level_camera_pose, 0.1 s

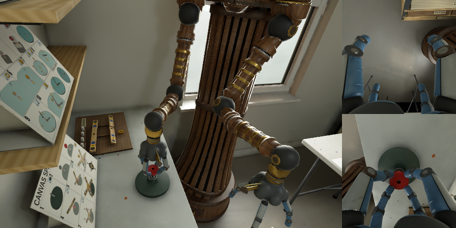R -36 759 672, 0 100 0, -88 0 47, 46, tips 0 -33 178, 33 0 178, 0 33 178, -33 0 179. L 403 731 467, 0 100 0, -86 0 52, 195, tips 0 110 179, 110 0 179, 0 -110 179, -110 0 179. Base. Camera 869, 4 55 84, 100 -7 0
R491690418500600500412500547046t500500500i500500500m500500500r500500500 L601683367500600500414500552195t500500500i500500500m500500500r500500500 B500500500

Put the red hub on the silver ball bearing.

R491690418500600500412500547031t500513495i480499491m500480491r521500490
